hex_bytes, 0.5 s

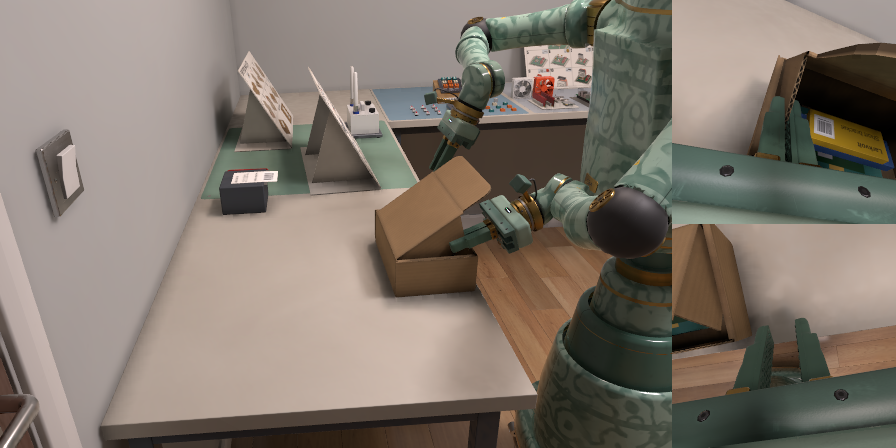R 213 432 1178, -43 90 -4, -10 0 99, 22. L 201 475 892, -93 34 -12, -16 -10 98, 2. Base. Camera 1370, -2 43 90, 100 4 0

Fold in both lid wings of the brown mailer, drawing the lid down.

6D259470B7FA39880FCCA800800800800800800FFC800800800
